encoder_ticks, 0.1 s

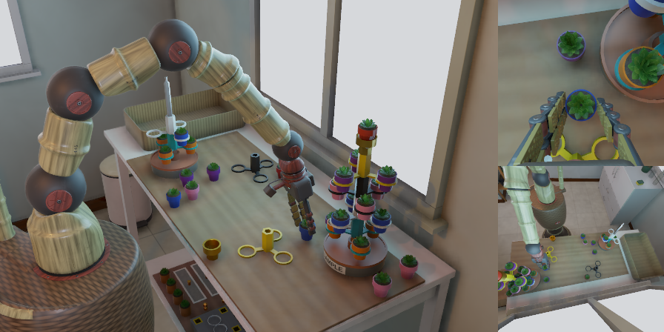R joints 29 20 40 82 0 23 0, 598 -311 75, 21 -12 -97, -47 -88 1, 47. Torso joints 237. Base. Camera -475 -963 992, 68 54 -50, 62 -79 -2
2374,2279,2506,2983,2043,2313,2045,47,237,0,0,2048

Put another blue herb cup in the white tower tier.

2338,2222,2507,3029,2024,2328,2098,44,237,0,0,2048
